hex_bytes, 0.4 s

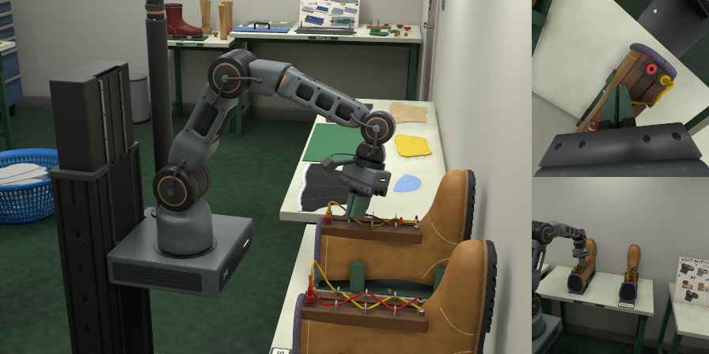R 194 615 1374, -23 96 -17, -60 0 80, 3. Base. Camera 799, 0 36 93, 100 0 0

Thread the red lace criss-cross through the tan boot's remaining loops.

9596E48A78F65F13CEFFA800800800
